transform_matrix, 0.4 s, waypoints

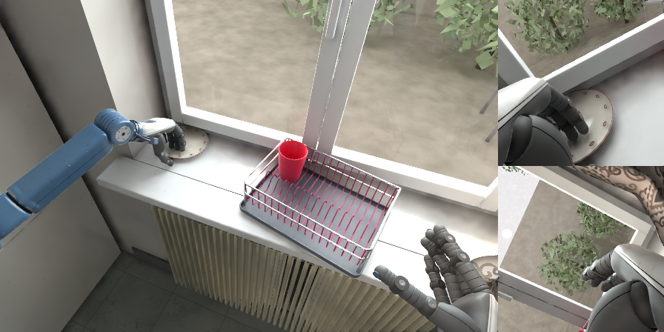R 754 -223 1167, 38 91 16, 92 -37 -9, 136, tips 21 -15 175, 30 148 177, 6 149 178, -18 150 173, -40 147 146. L 873 538 888, 18 -15 -97, -96 -24 -14, 50, tips 22 -31 176, 30 -102 178, 6 -102 178, -18 -103 173, -39 -106 155. Camera 350 -136 1668, 58 39 -71, 58 -81 3
right matrix: 0.023 0.925 0.380 0.754 -0.181 -0.370 0.911 -0.223 0.983 -0.090 0.159 1.167; gripper: 0.136; thumb: 0.021 -0.015 0.175; index: 0.030 0.148 0.177; middle: 0.006 0.149 0.178; ring: -0.018 0.150 0.173; little: -0.040 0.147 0.146
left matrix: 0.217 -0.960 0.179 0.873 -0.958 -0.244 -0.148 0.538 0.185 -0.139 -0.973 0.888; gripper: 0.050; thumb: 0.022 -0.031 0.176; index: 0.030 -0.102 0.178; middle: 0.006 -0.102 0.178; ring: -0.018 -0.103 0.173; little: -0.039 -0.106 0.155

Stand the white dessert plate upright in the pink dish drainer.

right matrix: 0.022 0.925 0.380 0.754 -0.181 -0.370 0.911 -0.222 0.983 -0.089 0.159 1.168
left matrix: 0.215 -0.961 0.174 0.718 -0.959 -0.242 -0.149 0.502 0.185 -0.135 -0.973 0.889; thumb: 0.022 -0.030 0.177; little: -0.039 -0.105 0.155
